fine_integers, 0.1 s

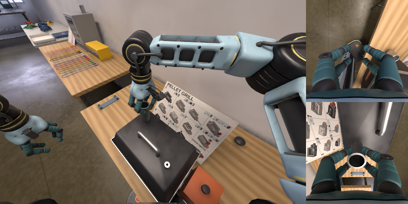R 403 37 341, 1 1 -100, -71 71 0, 18, tips 19 -17 130, 19 17 130, -19 16 130, -19 -17 130. L 291 390 266, 0 0 -100, 86 -51 0, 27, tips 18 22 131, 19 -22 131, -19 -22 131, -19 22 131. Base. Head 0 47. Camera 132 2 660, 68 0 -73, 0 -100 0
40252,3718,34064,-12017,28939,70,1764,1889,-1719,12956,1857,1664,12997,-1857,1640,13021,-1857,-1668,13024,29136,38994,26635,-27305,-15533,42,2727,1819,2165,13056,1857,-2181,13094,-1857,-2198,13065,-1857,2204,13077,0,0,0,8,8198

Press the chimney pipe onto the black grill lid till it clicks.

40260,3696,33319,-12010,28934,70,268,1672,518,11847,2157,-1919,10800,-1557,-1976,10718,-1557,1936,10822,29138,38974,26641,-27297,-15531,32,2756,1819,2160,13059,1857,-2170,13099,-1857,-2188,13070,-1857,2221,13083,-1,2,0,5,8198
